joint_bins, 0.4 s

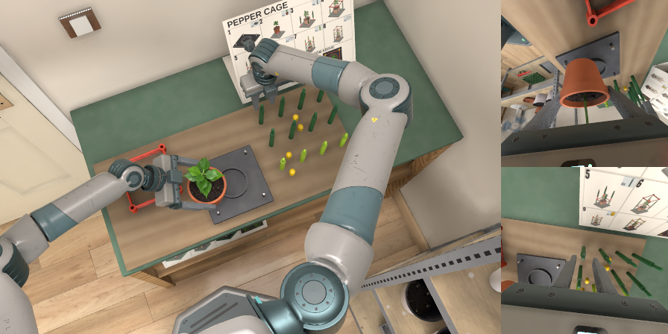R joints 76 60 -101 82 -94 66 -146, 606 -500 160, 0 0 -100, -18 -98 0, 40. L joints 68 6 -103 81 108 -40 123, 472 -226 159, -30 -64 -71, 91 -42 -1, 109. Torso joints 911. Base. Camera 114 -140 1428, 26 -16 -95, -54 -84 0

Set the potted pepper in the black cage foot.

128 128 128 128 128 128 129 79 118 97 133 84 134 120 114 199 128 128 128 128
